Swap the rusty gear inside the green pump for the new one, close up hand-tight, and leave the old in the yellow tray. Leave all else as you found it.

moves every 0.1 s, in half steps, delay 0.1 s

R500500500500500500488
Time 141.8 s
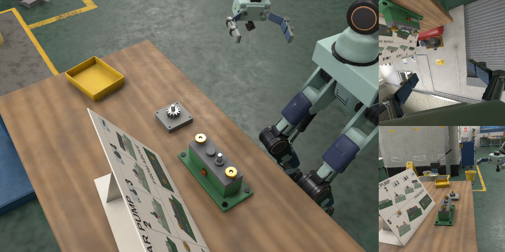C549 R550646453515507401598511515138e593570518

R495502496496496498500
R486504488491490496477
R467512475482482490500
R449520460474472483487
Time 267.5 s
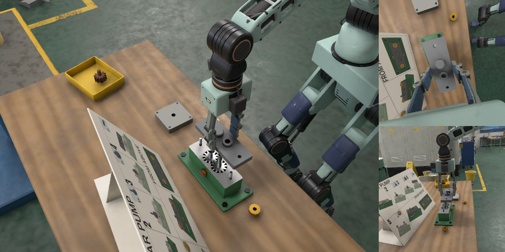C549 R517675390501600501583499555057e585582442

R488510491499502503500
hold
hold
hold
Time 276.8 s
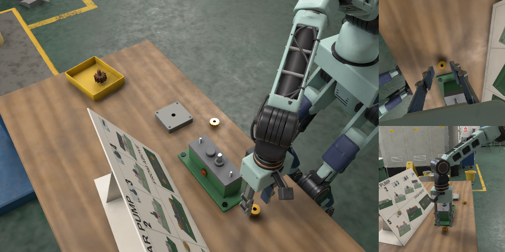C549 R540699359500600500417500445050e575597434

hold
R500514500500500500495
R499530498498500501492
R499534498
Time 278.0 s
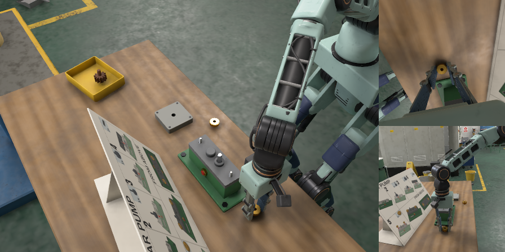C549 R540706359500600499417500445028e574599433

hold
hold
hold
hold
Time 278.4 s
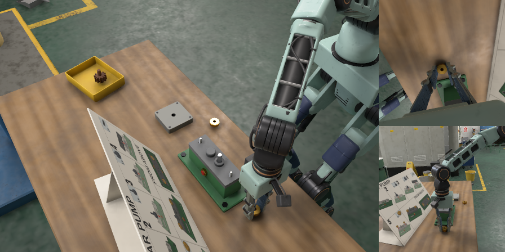C549 R540706359500600499417500445027e574599433

R500484500503488501500
R500464500503472501500e497492511
R502434499500454500500
R499416503499438498500
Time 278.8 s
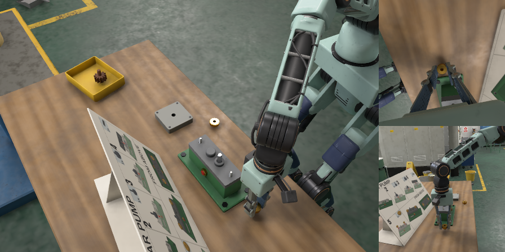C549 R540698359499600500430500429027e574597436

R492408510502430499500
R482414520502426499500
R461436539502426499500
R446460557502428499500
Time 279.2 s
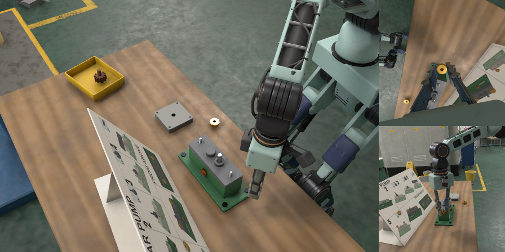C549 R536680364499600500478500403027e573592443

R443484557502436499500
R451500550502444499500
R468516533502458499500
R484522516502472499500
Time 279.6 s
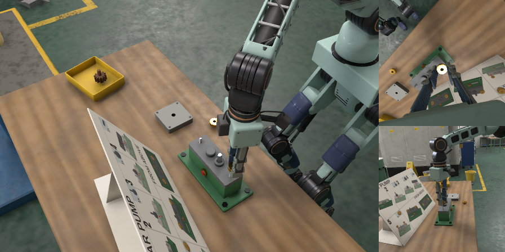C549 R525679374500600500519500402027e568592451

R496516505501486502500
hold
hold
hold
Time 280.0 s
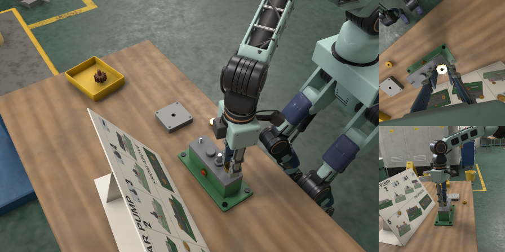C549 R524681375499600500525500403027e567593451

hold
R501502497
R502504496501500497500
R504506495
R502508496
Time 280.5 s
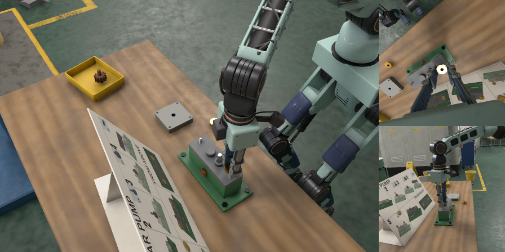C549 R525682374501600500525500403027e567594450

R502508499
R500510500
R500512500
R499500498
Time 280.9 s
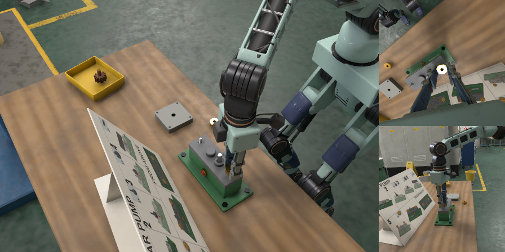C549 R525684374500600500525500403027e566594450

hold
hold
hold
hold
hold
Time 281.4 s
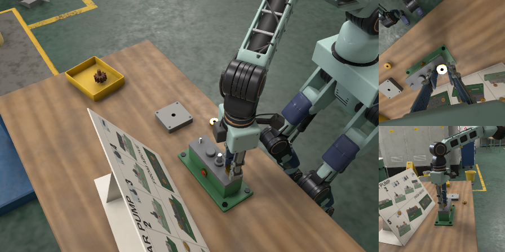C549 R525683374501600501525500403027e566594450

R499496498
R499494498
R500494500
hold
R501500502
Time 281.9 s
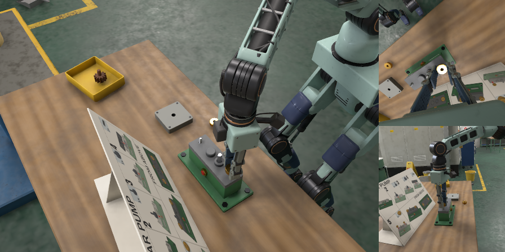C549 R525683374500600500525500403027e567594450

hold
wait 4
R500504500
R500508500
R500512500
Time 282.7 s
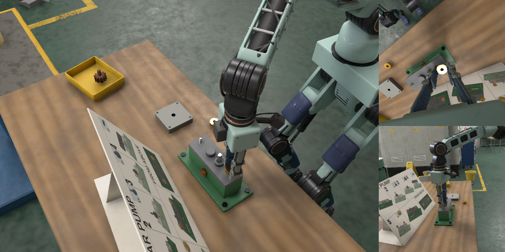C549 R525684375500600500525500403027e566594450

R500510500
R500510500
R500510500
hold
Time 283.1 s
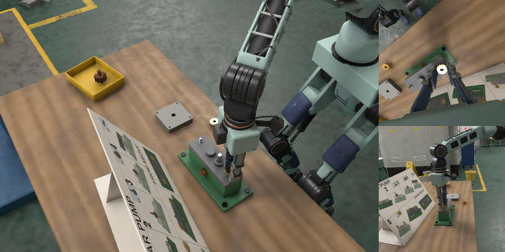C549 R525685375500600500525500403027e566595450

R500500500
hold
hold
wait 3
R499500498498548501500
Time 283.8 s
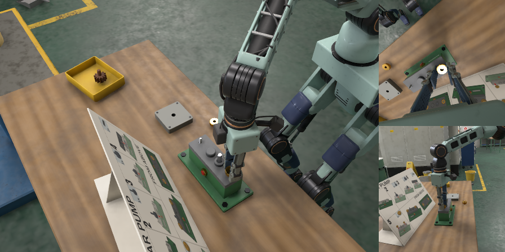C549 R525685375500600500525500403027e566594450

R501502497499596503500
R501502497499612503500
R499502498498614501500
R499500498498614501500
